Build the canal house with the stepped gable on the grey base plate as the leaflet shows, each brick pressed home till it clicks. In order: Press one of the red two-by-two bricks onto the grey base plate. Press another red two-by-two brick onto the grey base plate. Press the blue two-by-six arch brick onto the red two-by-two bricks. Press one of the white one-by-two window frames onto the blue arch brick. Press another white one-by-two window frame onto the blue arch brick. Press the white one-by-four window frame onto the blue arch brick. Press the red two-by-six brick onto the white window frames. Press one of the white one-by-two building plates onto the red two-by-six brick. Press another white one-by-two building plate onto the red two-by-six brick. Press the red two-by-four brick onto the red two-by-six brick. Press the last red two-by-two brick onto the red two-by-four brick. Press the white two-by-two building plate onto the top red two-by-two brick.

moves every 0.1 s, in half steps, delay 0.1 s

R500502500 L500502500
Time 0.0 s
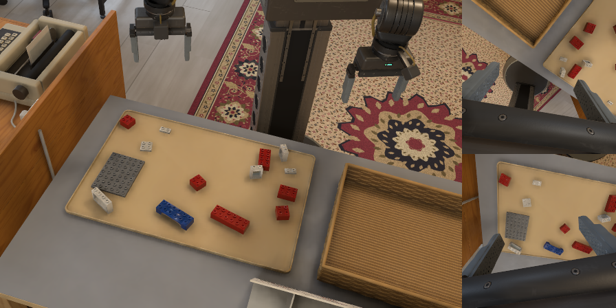C548 R473696501500600500599500513110e438613550 L593690467500600500401500487110e630596520

B502500494
B507500479
B513500462
R496504500 B516499451
L495504497 B516499452
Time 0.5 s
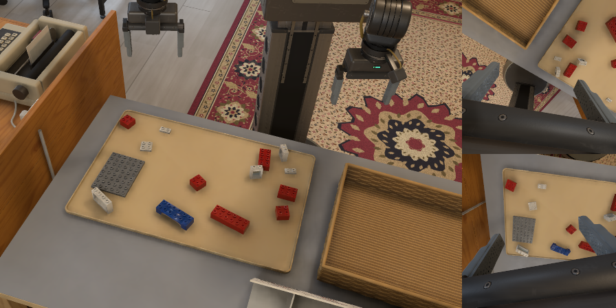C548 R465696507500600500600500503110e435613559 L581690461500600500400500497110e622596511

B512500465
R504500502 B506500484
R509498500 L509500505
L510500503
hold
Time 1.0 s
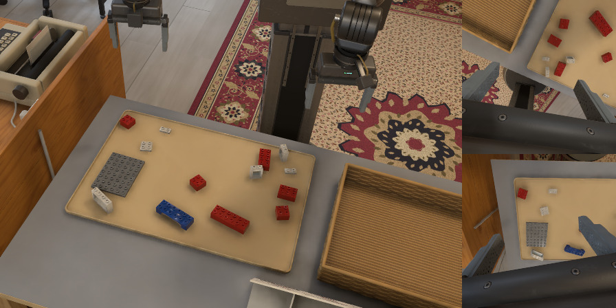C548 R459696512500600500600500497110e433613566 L572690459500600500400500503110e617596506

hold
hold
hold
hold
R504500502
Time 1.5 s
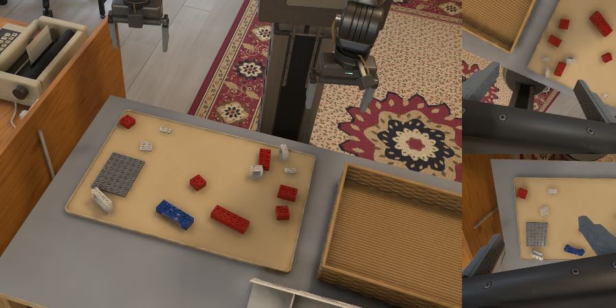C548 R459696511500600500600500497110e433613565 L573690458500600500400500503110e617596506

hold
hold
hold
hold
R499504502499502497500
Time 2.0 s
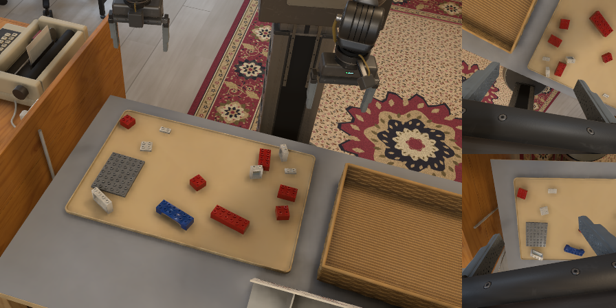C548 R459696512500600500600500497110e433613565 L573690458500600500400500503110e617596506

R496508503497504496500
R491514504497506494500e491514520
R488518505498506492500e488520523
R486524504497508489500e483528527
R488528505496508486500e480540530
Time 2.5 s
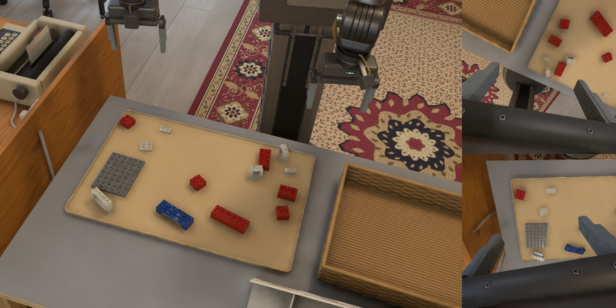C548 R457699512506600498599493492110e430618570 L573690458500600500400500503110e617596506

R491534504495510484500e477548531
R495542502495510484500e476556528
R499550497494508481500e476566524
R507556495495506479500e476576519
R516560491494504477500e480580512
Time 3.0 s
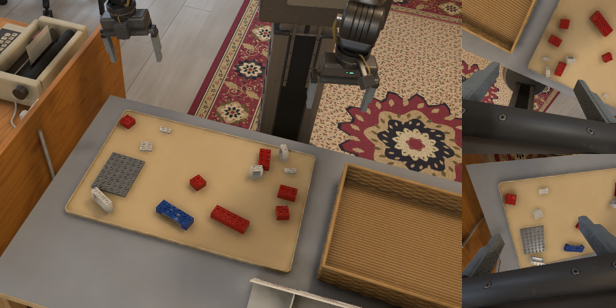C548 R456710512522597492596477486110e423635576 L573690458500600500400500503110e617596506

R526564485495500475500e481588501
R539568478497496476500e486588484
R550568470496494478500e492592468
R562568465498490478500
R571562456495486479500e500584444 Le503494504
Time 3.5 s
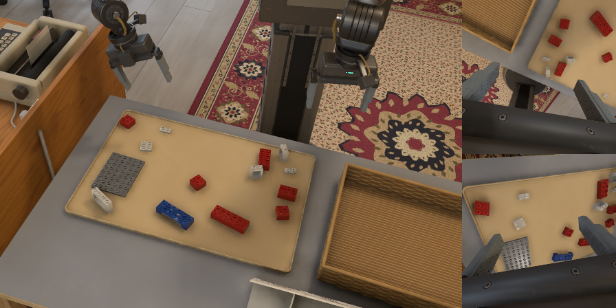C548 R467725506542590491590457490110e420658571 L573689458500600500400500503110e617596506

R580562456498482483500e507574431
R586552448496476486500e515564420
R588546449496472491500e521550405
R588540449496472495500e528536397
R585532450496470500500e533520395
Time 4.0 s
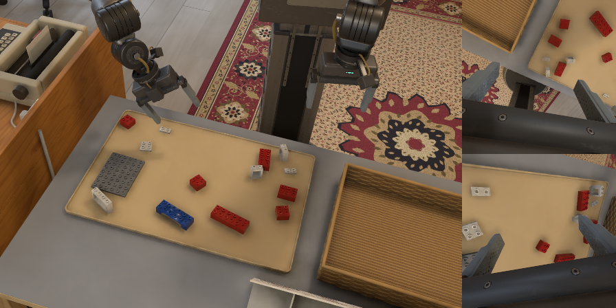C548 R487738494553585498585448509110e424673550 L573690458500600500400500503110e617596506

R578524451495468504500e539504392
R567518454494468511500e544484392
R556514455492468514500e546474400
R543510457492468519500e549458408
R531504458491470522500e550448414
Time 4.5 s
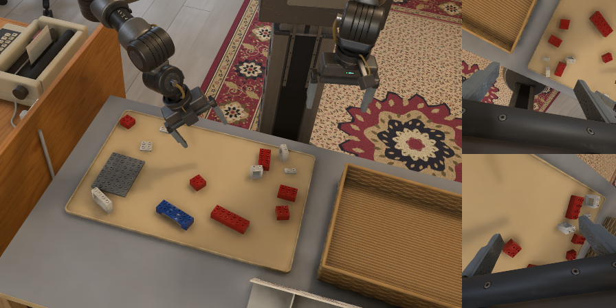C548 R503743482544589508583456536110e435671524 L573690458500600500400500503110e617596506

R518498457490472524500e550440422
R506494458490474527500e553434431
R496490457490478527500e552432441
R487486457489480528500e546432452
R482482461489484526500e545432463
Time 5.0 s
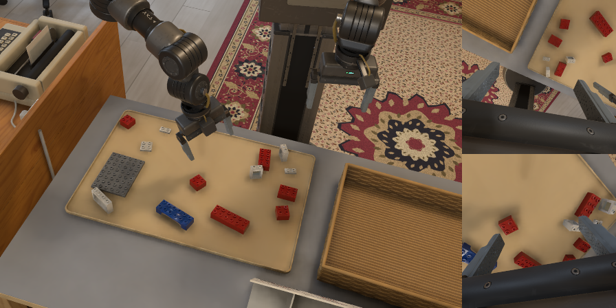C548 R504740472521597507580478556110e448655507 L573690458500600500400500503110e617596506

R480482465490486524500e537436472
R478480468491488520500e535444478
R478482473494490520500e533452481
R481482476493494517500e524460488
R485488481495496513500e517468493
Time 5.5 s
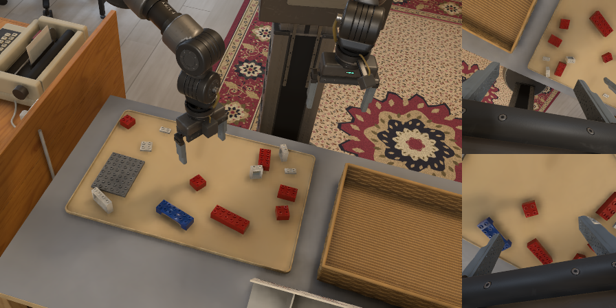C548 R499735464503600501576496565110e456643502 L573690458500600500400500503110e617596506

R490492490496498507500e511478497
R496496495498498504500
hold
hold
hold
hold
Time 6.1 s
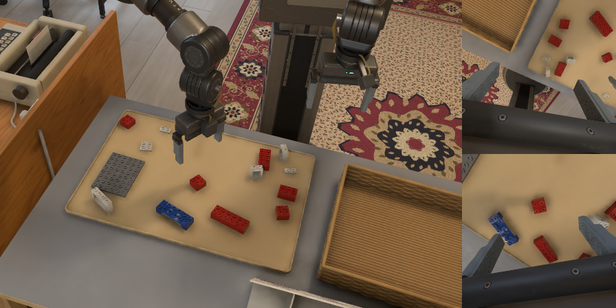C548 R498734462500600500575500566110e458641501 L573690458500600500400500503110e617596506

hold
R502504501
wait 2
R500502500
hold
R500502500500500500460
R500504500500494500460 L504502500
R500506500500486500460 L512502499500498500500
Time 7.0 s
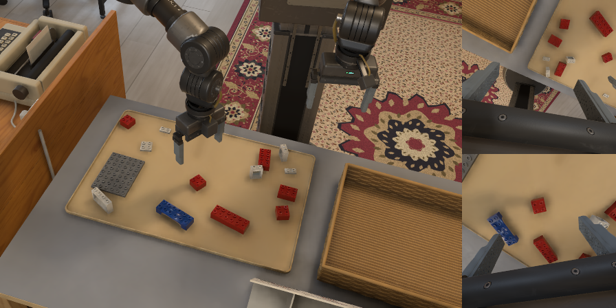C548 R498734462500600500575500567109e458641501 L573690458500600500400500503110e617596506

R500512500500470500460 L525502500500494500500
R500516500500452500460 L538502500500492500500
R500520500500438500466 L553502499500490500500
R500522500500432500500 L564502498500488500500
R502524501500430500500e506494497 L573502498500484500500
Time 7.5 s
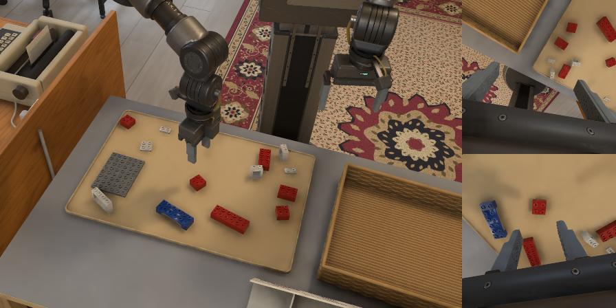C548 R498738462500600500541500591046e458643500 L583690458500600500400500496110e625594505

R500522500500428500500 L578502498500484500500
R500522500500428500500 L581502497500484500500e565488501
R500524500500428500500 L582500498500484500500e572494497
R500524500500430500500e498516499 L578502498500484500500e574500494
R500522500500430500500 L573502498501484498500e570502496
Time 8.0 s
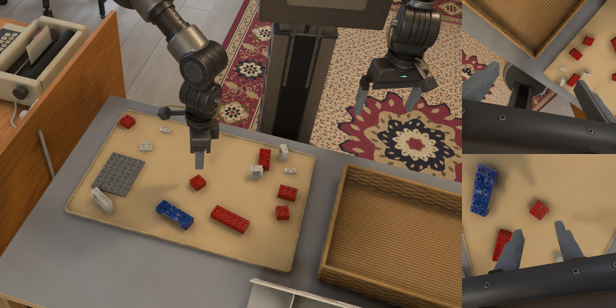C548 R498744462500600500481500598046e460644499 L603690457500600500402499482110e642592504

R499522502500432500500 L564502498501486498500e563504497
R499520502500438500500 L555502500500488500500e556506498
R500518500500450500500e498506499 L544502498500492500500e543504500
R500512500500466500500e492514502 L532502499500494500500e528500503
R500508500498480499500e491514504 L518502500e512498504
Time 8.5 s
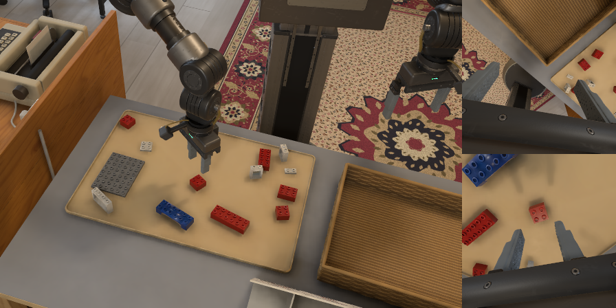C548 R498748462500600501437499578046e460647498 L616690457499600500404499473110e655594503

hold
hold
hold
hold
hold
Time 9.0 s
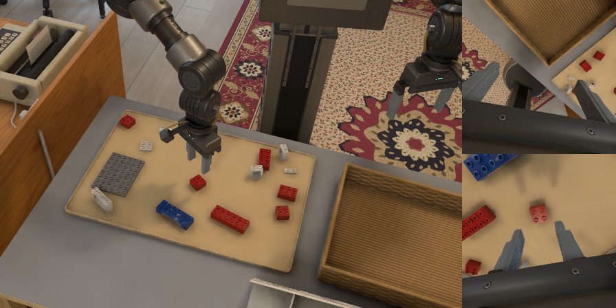C548 R498748463500600500435500576046e459648498 L617690457500600500404500472110e655594503

hold
hold
L499504502
hold
hold
hold
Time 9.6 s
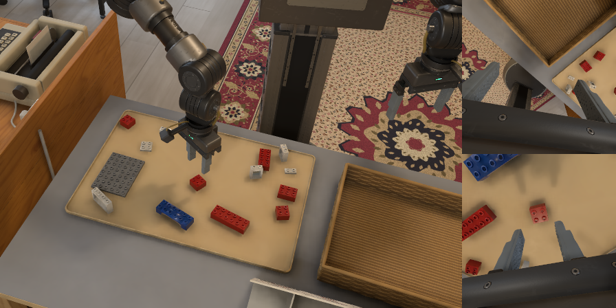C548 R498748462500600500435500576046e459648498 L616690457500600500404500472110e655594503

R500518500
R499534502
R499554502500498500500
R500562500
R499566502
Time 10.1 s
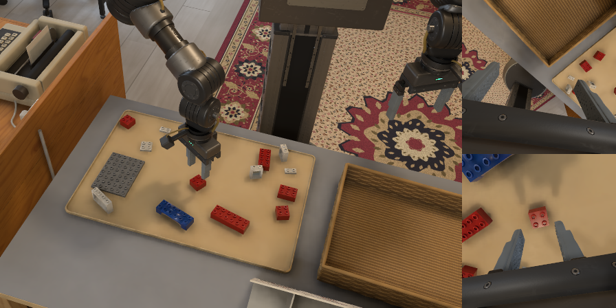C548 R498757463500600500434500575046e460654497 L616690457500600500404500472110e655594503

R500558500
R500544500
R500530500
hold
R502506501
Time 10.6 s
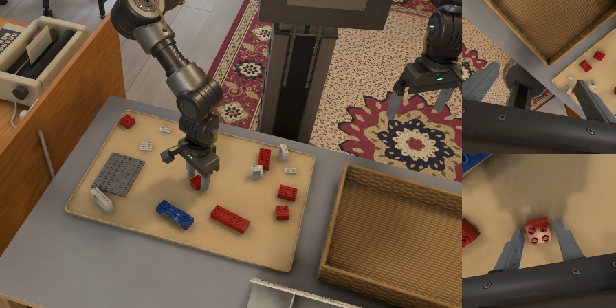C548 R498766463500600500434500575046e462661496 L616690457500600500404500472110e655594503

R502502501
R502502501500500500473
hold
hold
hold
hold
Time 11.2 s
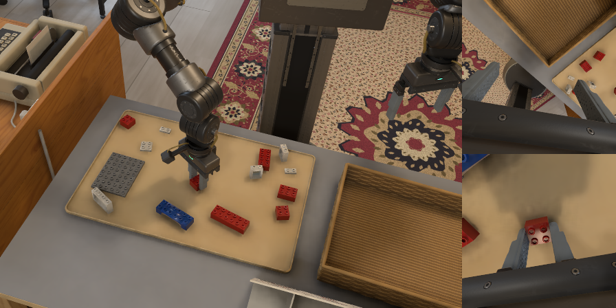C548 R498766463500600500434500575030e462661496 L616690457500600500404500472110e655594503

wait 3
R495486502500498500500
R481472506500494500500
R447470515500484500500
R413480524502474501500
R387490530500466500500e420494569
